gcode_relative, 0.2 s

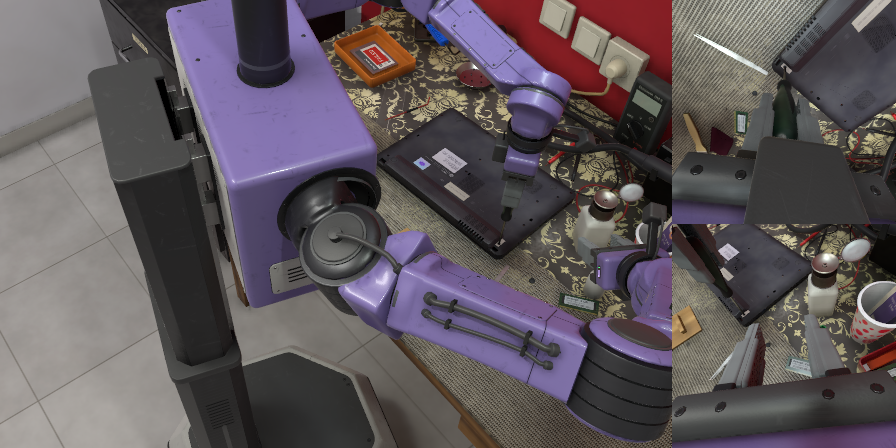R 511 -169 178, 20 79 -58, 97 -24 0, 42. L 446 -12 160, -1 -1 -100, 61 80 -1, 23. Base. Camera -107 -685 1096, 21 59 -78, 94 -34 -1

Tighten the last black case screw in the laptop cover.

T2 G91 G1 X0.0 Y0.0 Z0.0 A0.0 B-0.2 C-25.5 S0.0
